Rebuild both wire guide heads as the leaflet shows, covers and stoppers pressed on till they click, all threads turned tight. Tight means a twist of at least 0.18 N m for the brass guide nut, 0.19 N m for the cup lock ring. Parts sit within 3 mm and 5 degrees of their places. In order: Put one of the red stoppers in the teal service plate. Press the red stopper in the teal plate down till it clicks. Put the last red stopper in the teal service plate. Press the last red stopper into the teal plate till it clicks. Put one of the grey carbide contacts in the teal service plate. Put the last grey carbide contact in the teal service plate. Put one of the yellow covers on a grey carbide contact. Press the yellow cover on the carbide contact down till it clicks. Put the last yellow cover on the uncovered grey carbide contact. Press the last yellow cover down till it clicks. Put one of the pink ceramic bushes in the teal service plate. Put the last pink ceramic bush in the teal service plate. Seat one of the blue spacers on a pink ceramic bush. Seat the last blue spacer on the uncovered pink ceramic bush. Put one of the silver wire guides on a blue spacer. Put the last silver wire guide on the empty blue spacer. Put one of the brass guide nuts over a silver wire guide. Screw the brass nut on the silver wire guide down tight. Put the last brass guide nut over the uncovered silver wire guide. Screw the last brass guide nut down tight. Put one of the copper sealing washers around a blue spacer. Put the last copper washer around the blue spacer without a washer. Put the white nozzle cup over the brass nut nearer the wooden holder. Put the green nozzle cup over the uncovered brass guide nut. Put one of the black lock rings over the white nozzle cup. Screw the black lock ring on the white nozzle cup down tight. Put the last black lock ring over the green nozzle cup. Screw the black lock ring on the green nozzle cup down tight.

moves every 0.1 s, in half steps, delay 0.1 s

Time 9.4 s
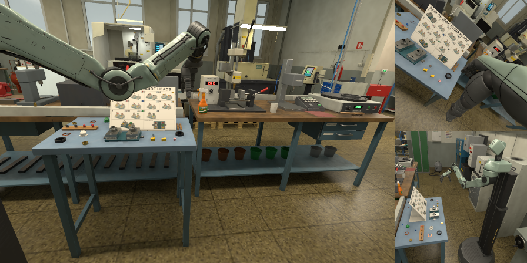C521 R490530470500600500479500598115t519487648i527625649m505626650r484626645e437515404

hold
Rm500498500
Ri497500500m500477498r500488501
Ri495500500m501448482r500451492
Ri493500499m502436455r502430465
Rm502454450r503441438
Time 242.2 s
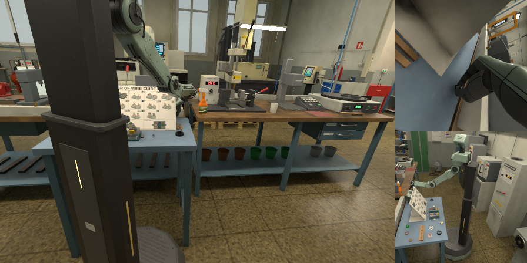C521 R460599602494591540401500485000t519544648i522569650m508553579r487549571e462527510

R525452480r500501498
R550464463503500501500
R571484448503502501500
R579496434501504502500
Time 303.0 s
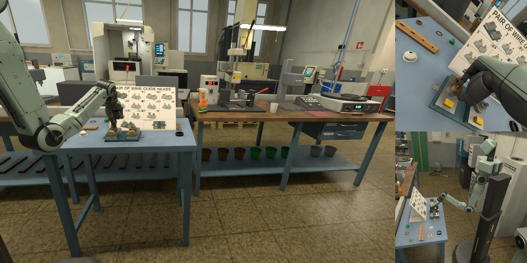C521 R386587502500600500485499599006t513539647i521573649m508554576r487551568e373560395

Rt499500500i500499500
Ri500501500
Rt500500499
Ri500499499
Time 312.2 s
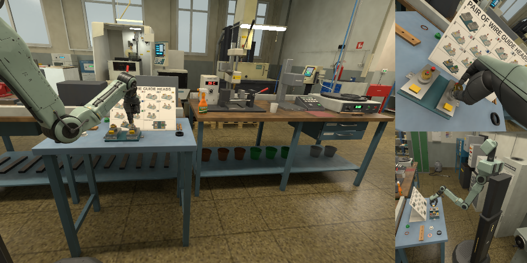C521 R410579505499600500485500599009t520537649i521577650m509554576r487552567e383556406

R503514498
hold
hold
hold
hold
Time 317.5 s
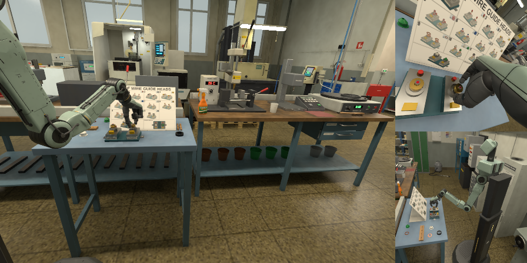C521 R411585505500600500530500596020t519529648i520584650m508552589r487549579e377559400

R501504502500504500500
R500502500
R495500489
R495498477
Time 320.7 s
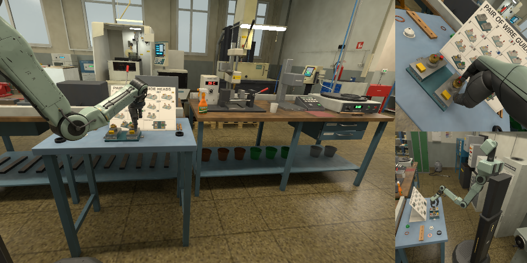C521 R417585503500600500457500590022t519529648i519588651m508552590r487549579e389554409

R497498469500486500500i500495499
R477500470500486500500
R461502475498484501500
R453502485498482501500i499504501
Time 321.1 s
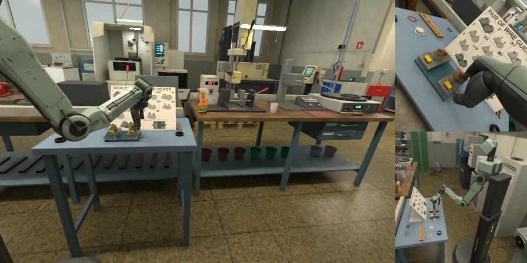C521 R419585497501600501449500586017t519528648i521578649m508552589r487549579e390555408

R461502505498484501500i498507501
R479502523498484501500i499505501
R505500535500484500500
R524500539500484500500
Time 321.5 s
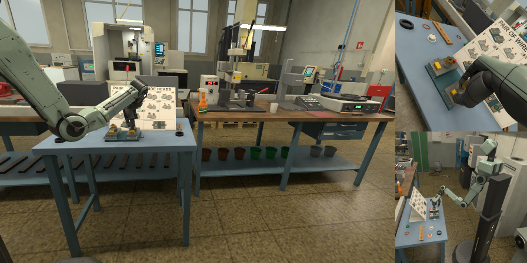C521 R410585498500600500438500578020t519529648i520582650m508552590r487549579e389554409

R538498535500486500500
R547500527500486500500
R544500506500486500500i500494499
R531500485500486500500i500494499
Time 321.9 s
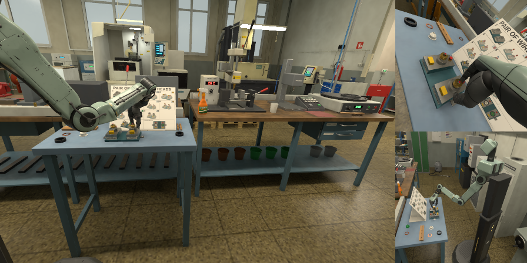C521 R417585505500600500428500570022t519529648i519588651m508552590r487549579e396548419

R507498470502486499500i500495499
R488498462502486499500
R471500461498484501500
R458500467498482501500
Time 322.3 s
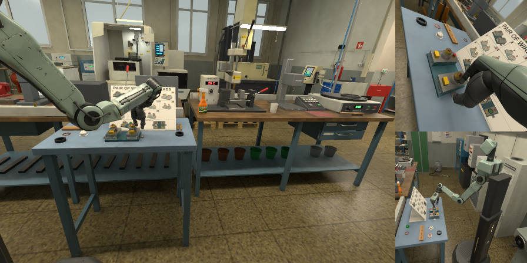C521 R421585501501600501422500563018t519528648i521578649m508552589r487549579e398548418

R460502492500482500500i498506501
R473502517498484501500i499504501
R493500535498484501500
R506500541498486501500i500502500
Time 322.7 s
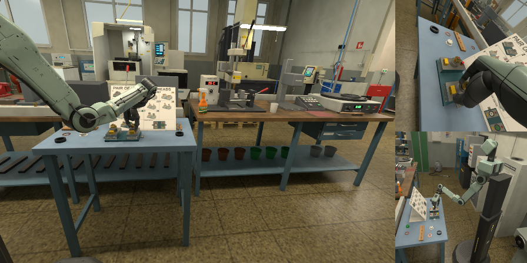C521 R414585497500600501415500553019t519529648i520581649m508552590r487549579e396549418

R509498530500492500500
hold
R505500504502502499500
Ri499495499
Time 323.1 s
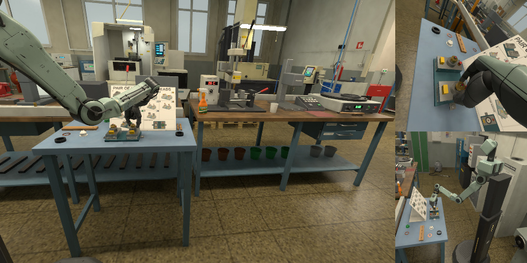C521 R413585504500600499411500545022t519529648i520587650m508552590r487549579e398545424

hold
Ri499494499
R504500500i500493499
hold
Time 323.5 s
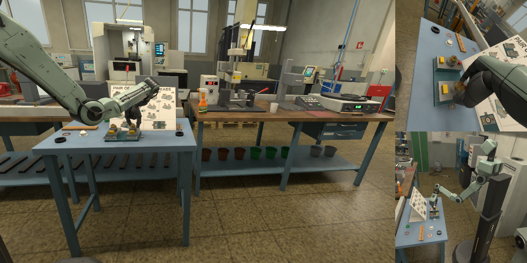C521 R413585504500600500411500546022t519528648i519587650m508552590r487549579e398545424

Ri500492499
R513500506i500491499
R527500521
R539500521i501490499
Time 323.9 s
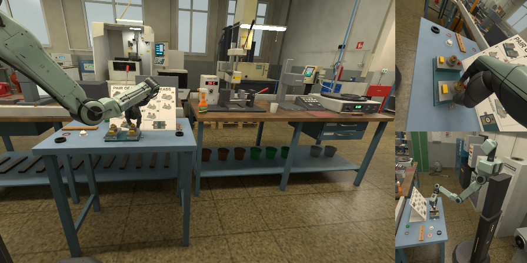C521 R414585504500600500411500546022t519528648i519587650m508552589r487549579e398545424

R540500503i501489499
R527500479
R507498458
R486500452i499503500
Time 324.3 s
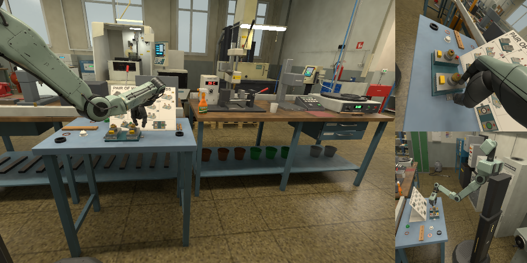C521 R421585506500600500411500546017t519528648i521577649m508552589r487549579e402542426

R472502459i499506500
R466502476i498508500
R467502500i498507501
R478500521i499503501
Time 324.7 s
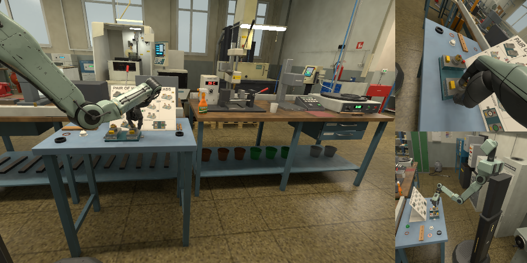C521 R416585497500600500411500546019t519529648i520580649m508552590r487549579e398548419

R494500536
R513500544i500501500
R531500546
R541502531
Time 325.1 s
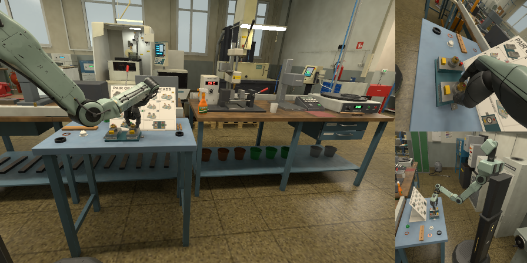C521 R414585503500600500411500545022t519529648i520588651m508552590r487549579e398545424

R540502503i500494499
R526500477i500495499
R505496459
R486498455
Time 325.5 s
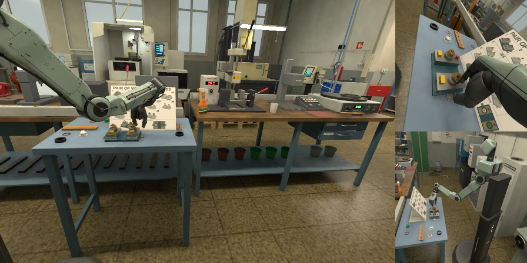C521 R421586506500600500411500546021t519528648i520584650m508552589r487549579e402542426

R466504453
R460502470i498506502
R463502497i498507502
R478502521i499503501
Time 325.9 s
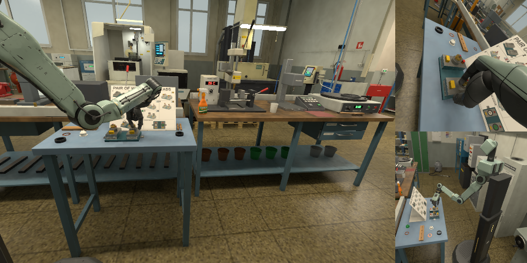C521 R416585497500600501411500546019t519528648i520581649m508552590r487549579e398548419

R495502538i500501500
R513500544
R530500545
R540502530i499495499
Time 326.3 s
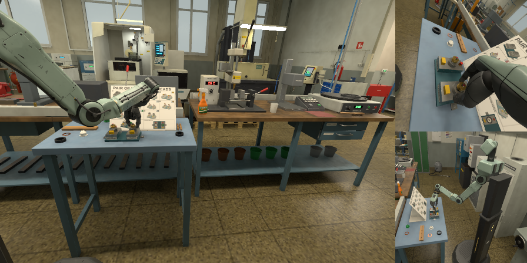C521 R414585503500600500411500545023t519529648i520588651m508552590r487549579e398545424

R540500503i500494499
R526498477i500495499
R505498459
R486500455
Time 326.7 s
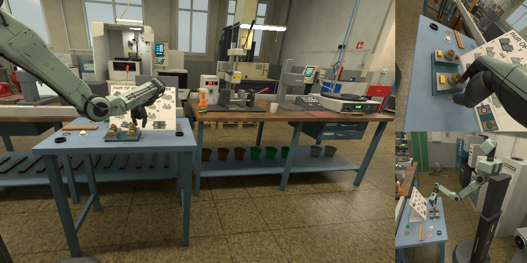C521 R421586505500600500411500546020t519528648i520583650m508552589r487549579e402542426

R466504453
R461502472i499506501
R463502497i498506501
R478502521i499503500
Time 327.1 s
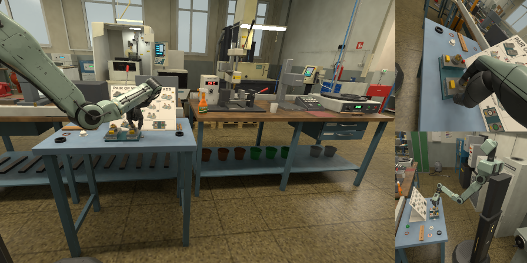C521 R417585497500600501411500547019t519528648i520581649m508552590r487549579e398548419

R494502539
R513500544
R532500544i499500500
R540500530
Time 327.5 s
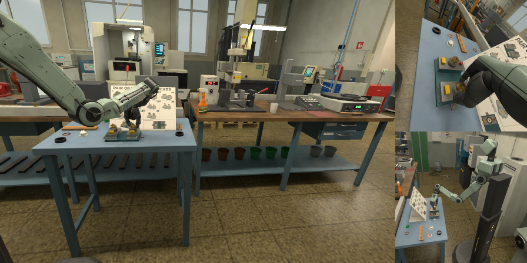C521 R413585502500600500411500546021t519529648i520586650m508552590r487549579e398545424

R538500505i500494500
R524500478i500495500
R505498459
R488500454
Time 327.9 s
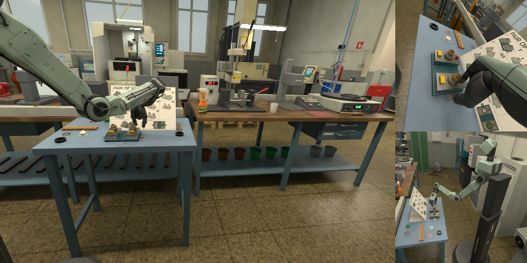C521 R421586505500600500411500546020t519528648i520584650m508552589r487549579e402542426

R467504450
R460502470i499506501
R463502497i499506501
R476500522
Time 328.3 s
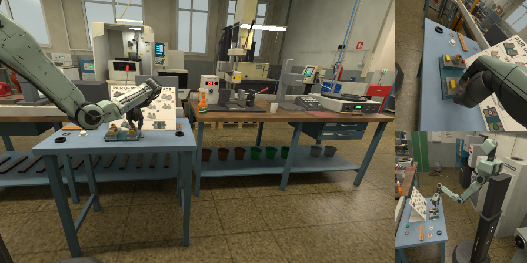C521 R417585497500600501411500547019t519528648i520581650m508552590r487549579e398548419

R494502539
R504500537
hold
hold
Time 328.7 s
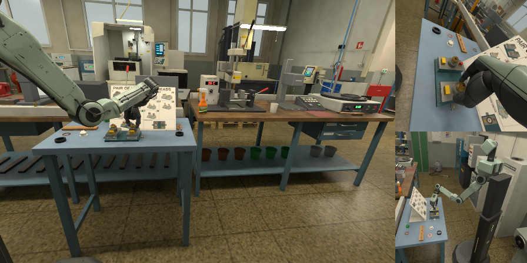C521 R413585503500600500411500546022t519529648i520587651m508552590r487549579e398545423

Ri499496499
R504500500i499495499
Ri500494499
Ri500493499
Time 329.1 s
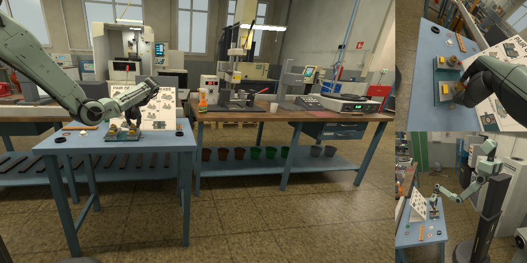C521 R413585504500600500411500546022t519529648i519587650m508552590r487549579e398545424

R512500509
R527502521i500492498
R538502519i501491498
R539502502
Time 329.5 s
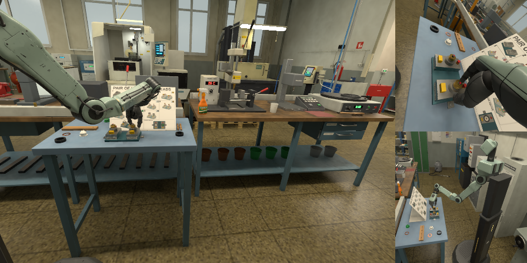C521 R415586506500600500411500546022t519528648i519587650m508552590r487549579e400543426

R527500479i500492499
R508498460i500496500
R501498457i499499500
R513502468i499503501
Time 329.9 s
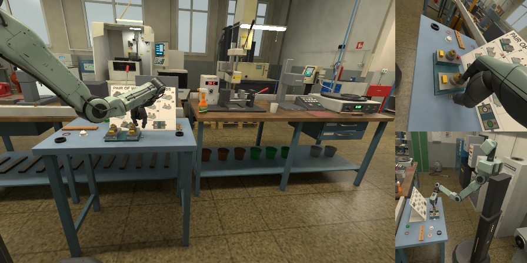C521 R421585503500600500411500546017t519528648i521576649m508552589r487549579e402543424

R520502497i499505501
R514502527i499505501
R499500543
R481498545
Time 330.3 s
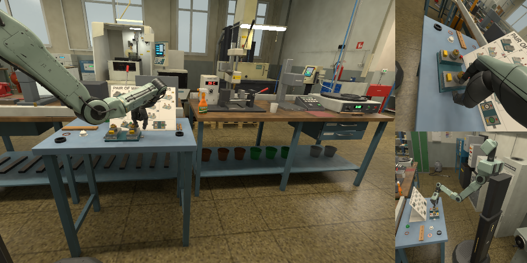C521 R424586502500600500411500546019t519529648i520581650m508552590r487549579e403543424

R465498531
R456500516i500501500
R456500497
R461500479
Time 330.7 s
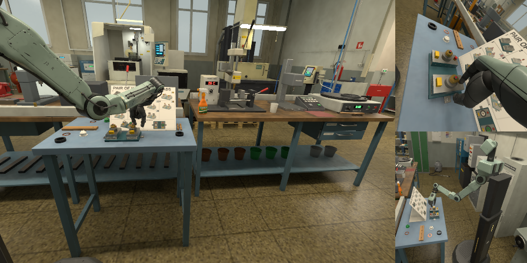C521 R417586509500600500411500546020t519529648i520583650m508552590r487549579e401541428

R472500477
R485500488
hold
hold
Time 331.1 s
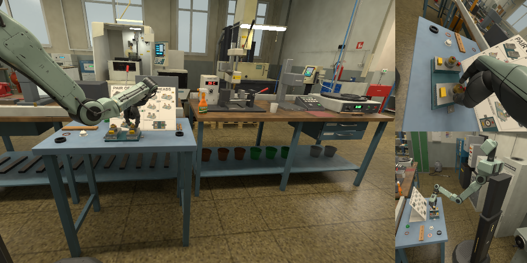C521 R411586505500600500411500546020t519529648i520583650m508552590r487549579e397545424

hold
R502500499
hold
R500500500500480500500
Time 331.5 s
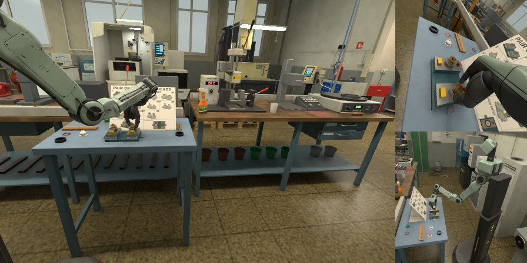C521 R411586506500600500411500546020t519529648i520583650m508552590r487549579e397545424

R500500500500448500500
R498502501500444500500t500503500i500498500
R499506503500470500500t501506499i501493499m500500499
Rt500501500i500499500m500501500
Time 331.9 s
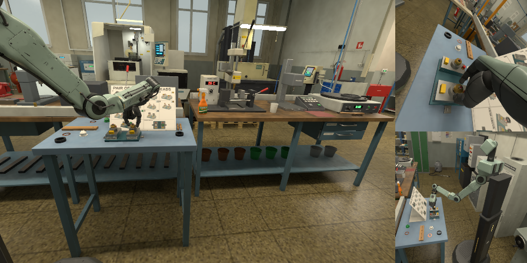C521 R411586505500600500403500524020t519529648i520583650m508552590r487549579e399540431

R501500497t500502500i500497500
Rt501510498i501490498m500500498r500500498
Rt502518496i503482495m500500496r500500496
Rt502524493i504477492
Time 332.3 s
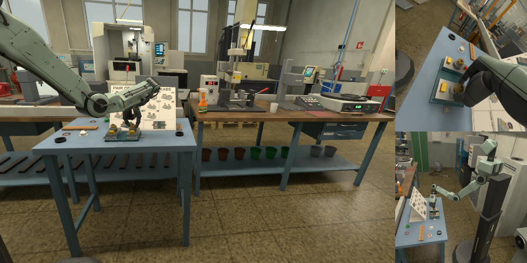C521 R411587505500600500401500516012t520534648i521577650m508553589r487549579e400539432

Rt502524492i504477491m500500496r500500497
Rt502525492i503476492m500500496r500500497
Rm500500496r500500497
Rm500500496r500501497
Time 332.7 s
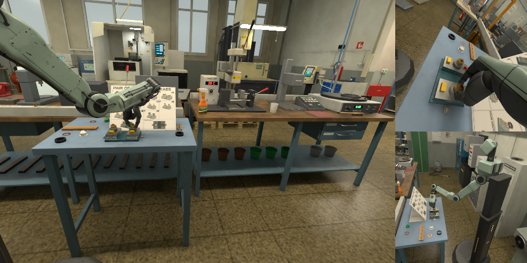C521 R411587505500600500401500516009t520536648i521575649m508553583r487549574e400539432

Ri504476491m500500496r500501497
hold
Rm500500497r500501497
R500500500500520500500
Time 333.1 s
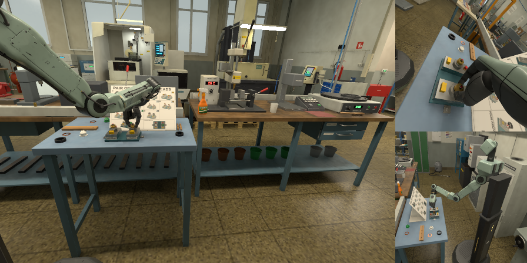C521 R411587505500600500401500516009t519536648i521575649m508553579r487550571e400539432

R500500500500556500500m500501498r500501498
R500500500500580500500
R500500500500588500500
R500500500500588500500
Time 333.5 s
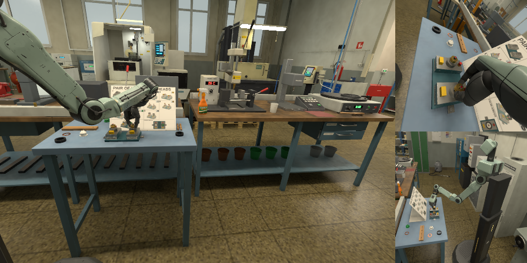C521 R411587506500600500413500550010t519536648i521575649m508554576r487551568e396546423

R502500499502584499500
R502500499502580499500
R502500499502576499500t505525491r500501499
R502500499502574499500
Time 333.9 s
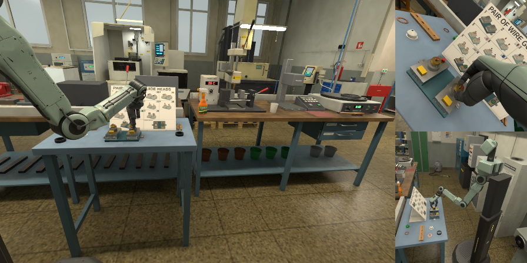C521 R411587505500600499455501589010t518536648i521575649m508554576r487551568e387555409

R502500499502570499500
R502498499501568497500
R502498499499566498500
R502498499500566500500
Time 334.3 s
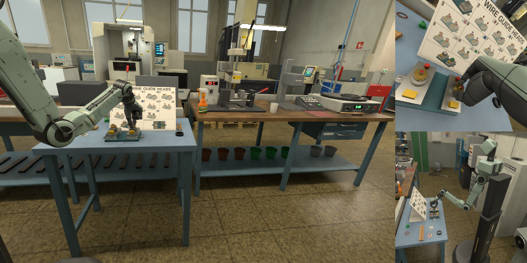C521 R411587505500600500515500599009t518536648i521575649m508554576r487552567e379558401

R502498499502566499500
R501500497501566497500
R501500497499568498500t507520494i503482494m500500499
R501500497497570499500t508514497i502487496
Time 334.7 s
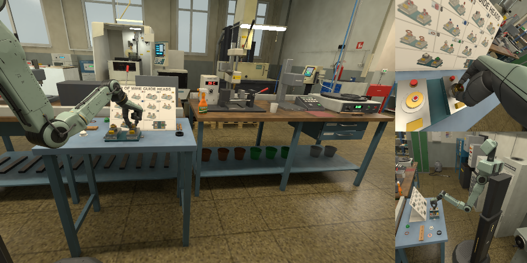C521 R411587506500600501560500580009t516536647i521575649m508554576r487552567e374559401

R498500501500572500500t508517496i502484495
R497500502500576500500t509520494i503481493
R495500503498576501500t510524492i504479492
R495500508497550499500t510525492i504478492
